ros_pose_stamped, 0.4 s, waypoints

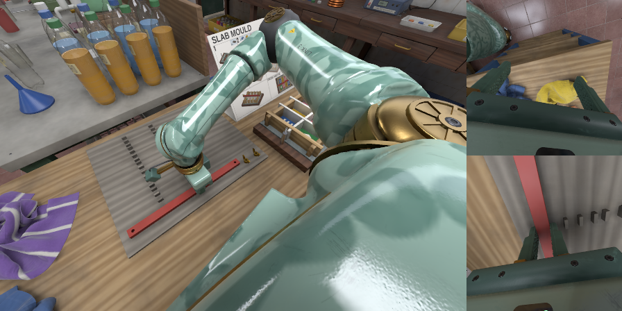R 364 -154 843, 0 0 -100, 99 -15 0, 21. L 205 578 1012, 1 0 -100, 58 82 1, 110. Base. Head -48 54. Camera 137 -54 1310, 39 -44 -81, -74 -67 0
right_pose: {position: {x: 0.3642, y: -0.1537, z: 0.8431}, orientation: {x: -0.760, y: -0.650, z: 0.003, w: 0.000}}
right_gripper: {position: 0.0211}
left_pose: {position: {x: 0.2045, y: 0.5784, z: 1.0123}, orientation: {x: 0.302, y: 0.953, z: 0.001, w: 0.005}}
left_gripper: {position: 0.1100}
base: {forward: 0.0000, left: 0.0000, turn_left: 0.000}
head: {pan: -0.836, tilt: 0.943}

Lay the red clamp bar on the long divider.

right_pose: {position: {x: 0.3647, y: -0.1551, z: 0.8546}, orientation: {x: -0.760, y: -0.650, z: 0.002, w: 0.001}}
right_gripper: {position: 0.0093}
left_pose: {position: {x: 0.2046, y: 0.5780, z: 1.0125}, orientation: {x: 0.302, y: 0.953, z: 0.001, w: 0.005}}
